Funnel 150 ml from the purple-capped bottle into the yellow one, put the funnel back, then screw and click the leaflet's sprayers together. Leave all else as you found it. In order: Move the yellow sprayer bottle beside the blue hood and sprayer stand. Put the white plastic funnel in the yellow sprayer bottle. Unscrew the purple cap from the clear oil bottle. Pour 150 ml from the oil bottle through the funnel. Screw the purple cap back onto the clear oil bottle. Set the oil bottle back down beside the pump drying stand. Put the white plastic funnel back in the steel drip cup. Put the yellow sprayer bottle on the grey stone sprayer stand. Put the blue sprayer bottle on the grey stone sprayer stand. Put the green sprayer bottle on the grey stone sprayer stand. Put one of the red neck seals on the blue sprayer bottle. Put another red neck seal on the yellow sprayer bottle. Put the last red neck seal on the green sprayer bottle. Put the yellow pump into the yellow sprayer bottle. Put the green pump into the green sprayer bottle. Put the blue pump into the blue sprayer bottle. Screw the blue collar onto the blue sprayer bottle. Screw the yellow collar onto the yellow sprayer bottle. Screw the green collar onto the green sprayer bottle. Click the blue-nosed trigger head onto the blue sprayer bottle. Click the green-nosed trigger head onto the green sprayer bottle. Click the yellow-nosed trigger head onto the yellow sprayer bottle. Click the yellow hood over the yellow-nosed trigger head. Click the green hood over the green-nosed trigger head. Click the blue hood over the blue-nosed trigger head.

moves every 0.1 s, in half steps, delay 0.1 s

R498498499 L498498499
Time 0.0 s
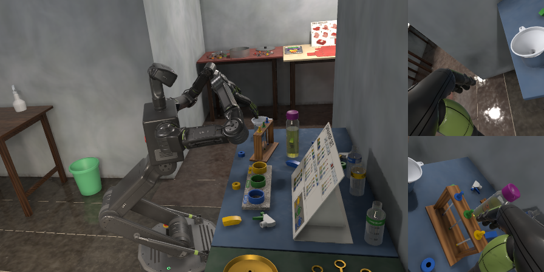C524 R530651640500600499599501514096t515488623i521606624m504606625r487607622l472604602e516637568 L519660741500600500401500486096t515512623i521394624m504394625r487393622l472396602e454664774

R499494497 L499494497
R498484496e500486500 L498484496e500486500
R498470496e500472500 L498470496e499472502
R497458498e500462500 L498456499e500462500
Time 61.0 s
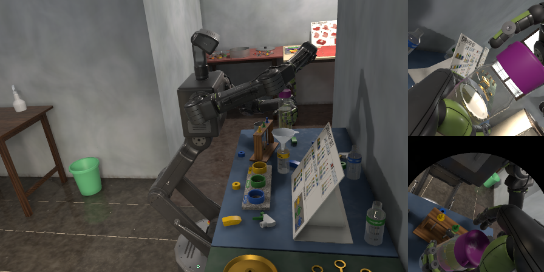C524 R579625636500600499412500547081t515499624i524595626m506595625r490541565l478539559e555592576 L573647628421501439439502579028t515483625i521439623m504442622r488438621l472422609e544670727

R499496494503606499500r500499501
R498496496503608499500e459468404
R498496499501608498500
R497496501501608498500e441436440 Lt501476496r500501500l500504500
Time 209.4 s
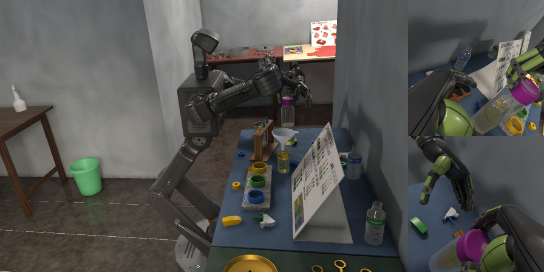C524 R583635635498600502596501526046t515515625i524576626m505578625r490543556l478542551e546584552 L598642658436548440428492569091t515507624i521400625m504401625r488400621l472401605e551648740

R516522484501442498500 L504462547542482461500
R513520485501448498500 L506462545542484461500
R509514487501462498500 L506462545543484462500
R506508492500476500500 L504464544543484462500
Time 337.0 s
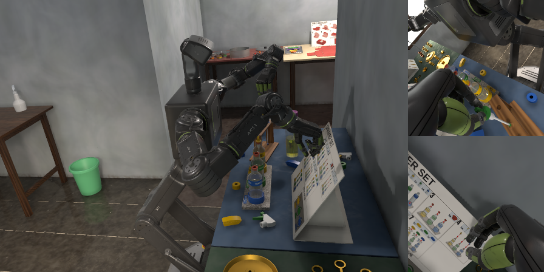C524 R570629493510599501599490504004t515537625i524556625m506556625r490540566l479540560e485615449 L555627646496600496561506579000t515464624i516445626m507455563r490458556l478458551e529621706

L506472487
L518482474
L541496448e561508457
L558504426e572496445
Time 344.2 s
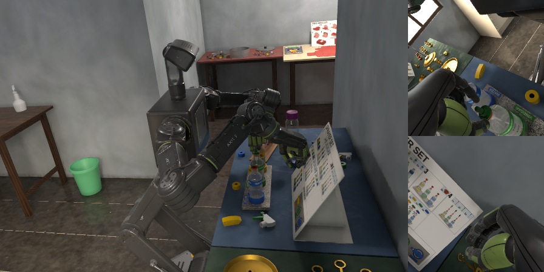C524 R555629478510600500599490504004t515537625i524556625m506556625r490540566l479540560e470615434 L535658566497600495560506580017t515476625i515431625m507457568r490460561l478460554e546635655

L499484502m500500503r500500502l501501504
L500468507m500500502r500500502l501501504
L504452519500496500500m500499502r500500502
L509444543500490500500r500500502l500500501
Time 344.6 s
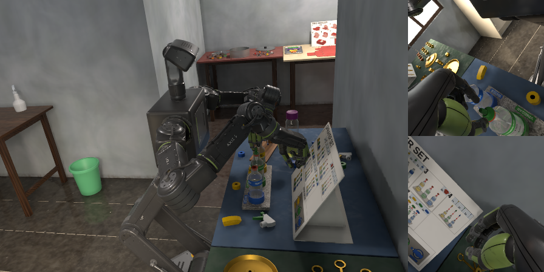C524 R555629478510600500599490504004t515537625i524556625m506556625r490540566l479540560e470615434 L536653566497600495560506580014t515474625i515432626m506458573r490460564l479461559e547634655

L517440570501486498500r500500502
L525446595503482499500
L529454610503480499500e442466589
L531466618502482501500
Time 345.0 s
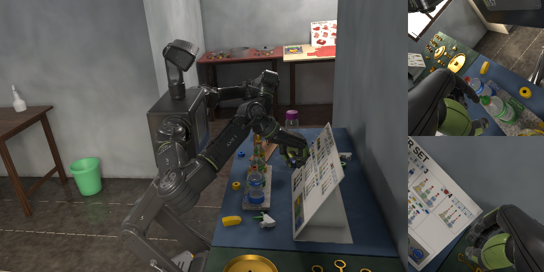C524 R555629478510599501599490504004t515537625i524556625m506556625r490540566l479540560e470615434 L540641583498600495550505586015t515474625i515432626m506457574r490460566l479461559e541627666

L532478619502484501500
L534490623503486499500
L533498625503486499500
L533502625503486499500
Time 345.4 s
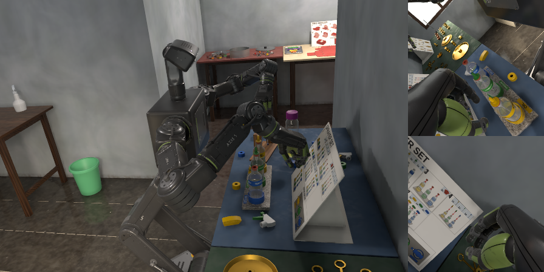C524 R555628478510599500599490504004t515537625i524556625m506556625r490540566l479540560e470615434 L547637609499600496539504592015t515474625i515432626m506457574r490460566l479461559e525622684

L532504624504488501500
L533510622504486501500
L532520619503482499500
L530530615504480498500
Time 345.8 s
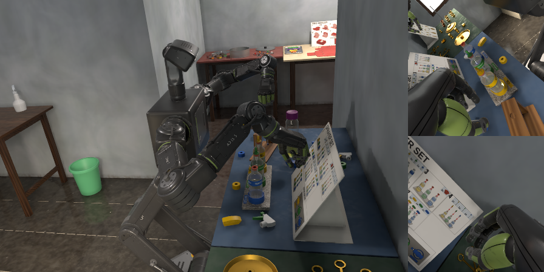C524 R555629478510599500599490504004t515537625i524556625m506556625r490540566l479540560e470615434 L554639635499600497529503596015t515474625i515432626m506457574r490460566l479461559e509619694

L527538609506480499500
L522536588504484501500
L516528562503488499500
L509514533501492498500
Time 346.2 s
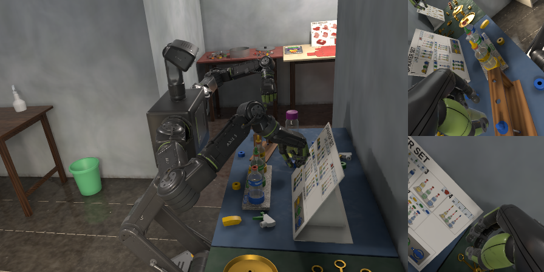C524 R555628478510600500599490504004t515537625i524556625m506556625r490540566l479540560e470615434 L560646656499600498516502599015t515474625i515432626m506457574r490460566l479461559e499615697

L504504512
hold
hold
hold
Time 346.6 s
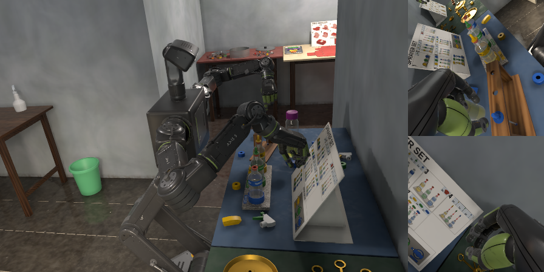C524 R555629478510600500599490504004t515537625i524556625m506556625r490540566l479540560e470615434 L561648659500600498513501599015t515474625i515432626m506457574r490460566l479461559e497614697

hold
hold
L498498496
hold
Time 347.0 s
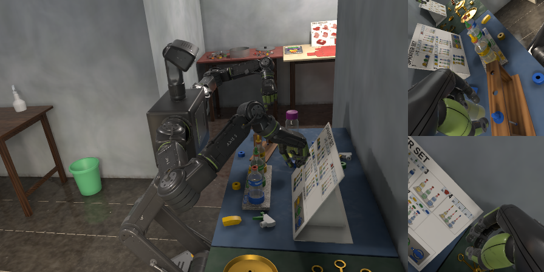C524 R555628478510600500599490504004t515537625i524556625m506556625r490540566l479540560e470615434 L561648659500600499513501599015t515474625i515432626m506457574r490460566l479461559e498614697

hold
hold
L497508501
L497520501
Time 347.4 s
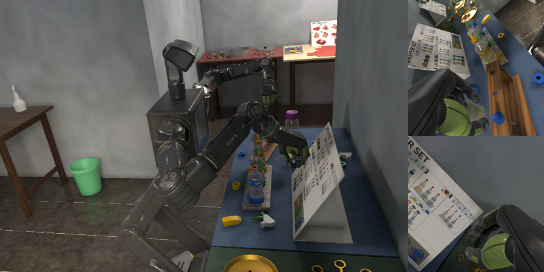C524 R555628478510600500599490504004t515537625i524556625m506556625r490540566l479540560e470615434 L561648659500600499513501599015t515474625i515432626m506457574r490460566l479461559e498614697

L497536501503500499500
L498548499
L498548499
L498542499
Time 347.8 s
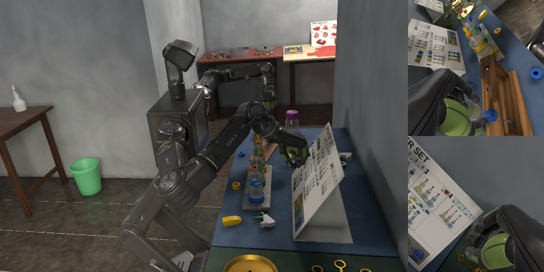C524 R555628478510600500599490504004t515537625i524556625m506556625r490540566l479540560e470615434 L561657659500600500513500599015t515474625i515432626m506457574r490460566l479461559e496614698

L498532499
L497520501
L497508501
hold
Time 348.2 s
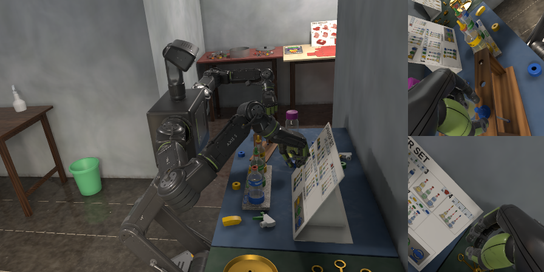C524 R555629478510600500599490504004t515537625i524556625m506556625r490540566l479540560e470615434 L561663659500600500513500599015t515474625i515432626m506457574r490460566l479461559e496614698

hold
Lt500494500i500505500
hold
Lt500495500i500506500
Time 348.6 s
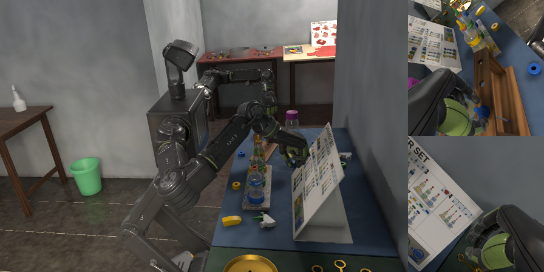C524 R555628478510600500599490504004t515537625i524556625m506556625r490540566l479540560e470615434 L561663659500600500513500599011t515471625i515434626m506457574r490460566l479461559e496614698

Lt500495500i500506500
Lt500495500i501506500
Lt500495500i501506500
Lt500495500i501506500
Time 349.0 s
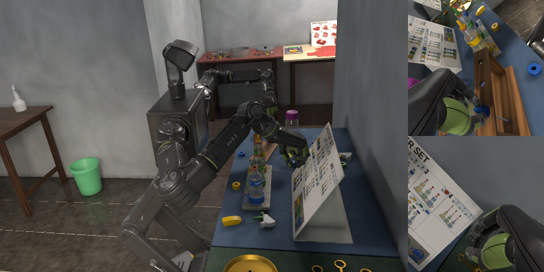C524 R555628478510600500599490504004t515537625i524556625m506556625r490540566l479540560e470615434 L561663659500600500513500599001t515465625i516442626m506456574r490460566l479461559e496614698

Lt500499499i500503499
L498498499t500494497i501507497m500500499r500499499l500500499
Lt501488495i502511495m500500497r500500497l501500497
Lt501484495i502513495
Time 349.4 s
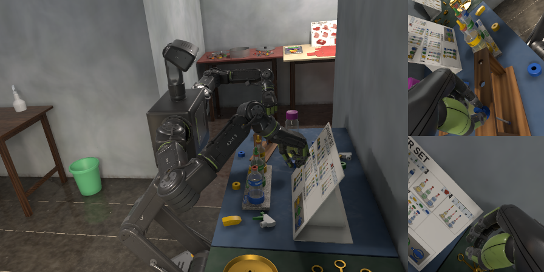C524 R555628478510600500599490504004t515537625i524556625m506556625r490540566l479540560e470615434 L561663659500600500513500599000t515464624i516444625m506456574r490460565l479461559e496614698

Lt502485495m500500497r500500497l501499497
L498496499m500500497r500500497l501500497
L498484499t502487496i502513495m500500497r500500497l500500498
L498468499m500500497r500500497l500500498
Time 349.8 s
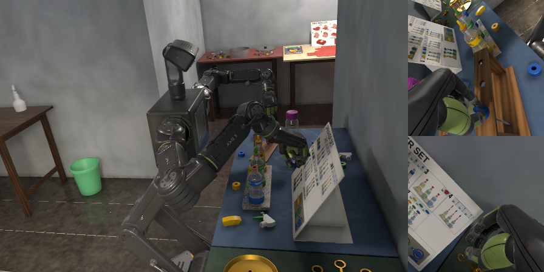C524 R555629478510600500599490504004t515537625i524556625m506556625r490540566l479540560e470615434 L561663659500600500513500599000t514462624i516444625m506456570r491460561l479461555e496614698

L497456501
L497452501m500500497r500499497l500499498
L498468499
L498488499t503487495m500500497l500499498
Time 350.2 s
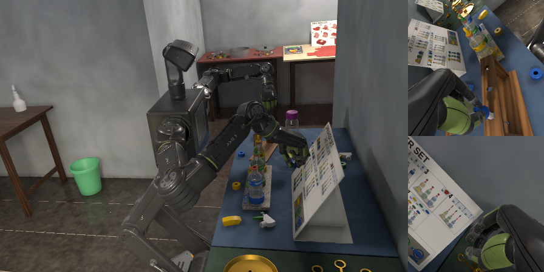C524 R555628478510600500599490504004t515537625i524556625m506556625r490540566l479540560e470615434 L561654659501600500513500599000t514462624i516444625m506456567r491460558l479460553e496614698

Lm500500497r499499499
L498498499
L498496499
L498488499497500501500m500499499r500498499l500499499
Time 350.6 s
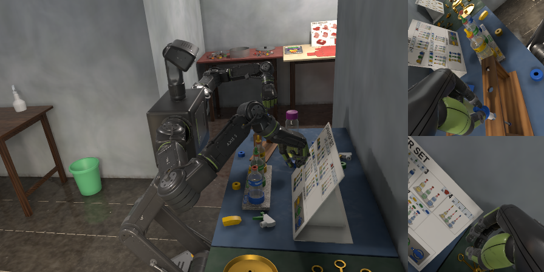C524 R555629478510600500599490504004t515537625i524556625m506556625r490540566l479540560e470615434 L561654659500600500513500599000t515462624i516444625m506456563r490459557l478459551e496614698

L497478501
L496458502496500499500
L496440502493500500500
L497424501
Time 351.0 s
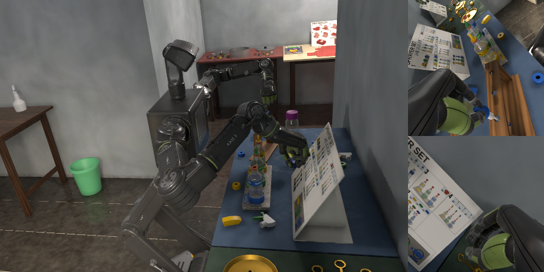C524 R555629478510600500599490504004t515537625i524556625m506556625r490540566l479540560e470615434 L561647659500600497513503599000t515462624i516444625m506455563r490457556l478458550e497614698

L498418499497500501500
L497420501
L496428499e530502492
L497442498e527500492
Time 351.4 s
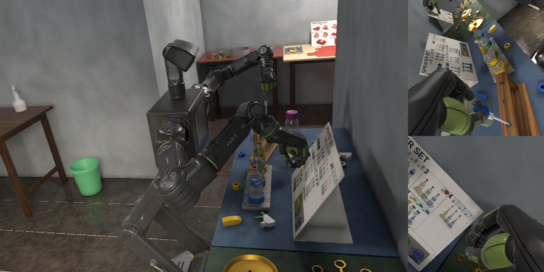C524 R555628478510600500599490504004t515537625i524556625m506556625r490540566l479540560e470615434 L560631660500600495513505599000t515462624i516444625m506455563r490457556l478458550e501615696

Re499498497 L498454496e523498491
L495464487
L490466472500502500500
L484464443500506500500
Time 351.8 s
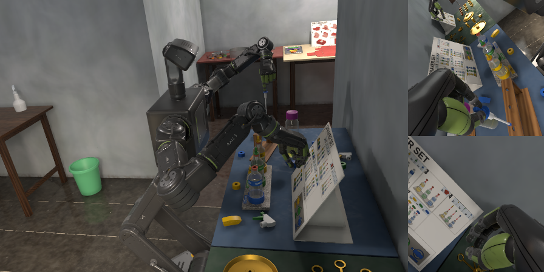C524 R555629478510600500599490504004t515537625i524556625m506556625r490540566l479540560e470615434 L560622658500600495513505599000t515462624i516444625m506455563r490457556l478458550e506615695

L477458414500508500500
Re501500498 L470458395500508500500e541496479
Re501500498 L468460384500508500500e549494475
L466468380499508502500e558496469
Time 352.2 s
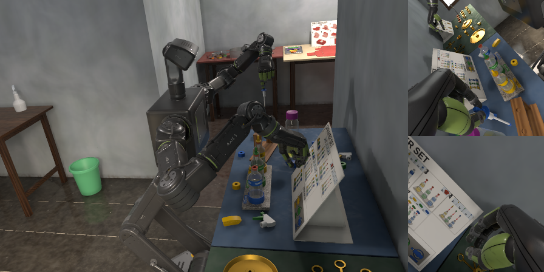C524 R555628478510600500599490504004t515537625i524556625m506556625r490540566l479540560e470615434 L555613639500600496519504598000t515462624i516444625m506455563r490457556l478458550e514615691

L466478377497508501500e562498460
Re501500498 L466488377497506501500e558494458
L466494377498506499500e561494450
L467498375e565492440
